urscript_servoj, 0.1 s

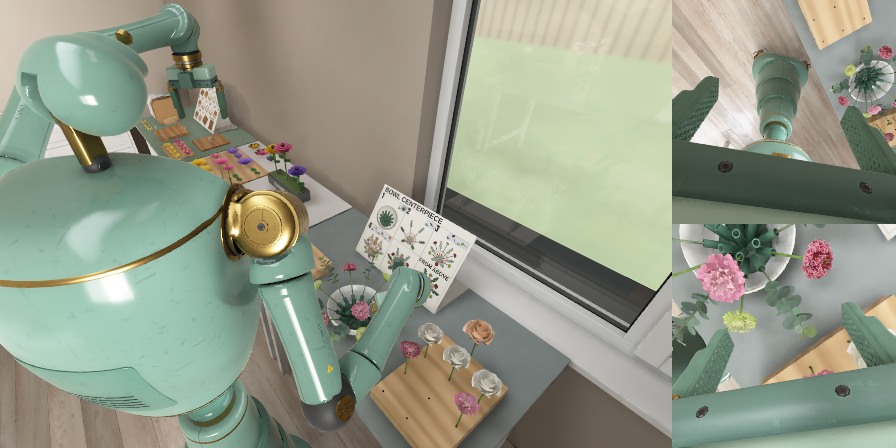R joints -32 14 42 118 77 -97 -17, 217 -459 1056, 41 11 -91, 31 -95 3, 98. L joints 122 11 -104 64 163 -121 93, 486 68 1493, 0 0 -100, 0 -100 0, 110. Torso joints 605. Base. Camera -399 -400 1816, 79 10 -61, 11 -99 -3
servoj([-0.5553, 0.2421, 0.7299, 2.0660, 1.3455, -1.6853, -0.2955]) # right
rq_move(28) # right
servoj([2.1379, 0.1959, -1.8072, 1.1212, 2.8438, -2.1180, 1.6255]) # left
rq_move(0) # left
set_torso([0.605])
set_base([0.000, 0.000, 0.0000])

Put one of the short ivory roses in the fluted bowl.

servoj([-0.5449, 0.3538, 0.7828, 1.9687, 1.4046, -1.7685, -0.1357]) # right
rq_move(19) # right
servoj([2.1375, 0.1948, -1.8075, 1.1196, 2.8440, -2.1186, 1.6254]) # left
set_base([0.000, 0.000, -0.0003])
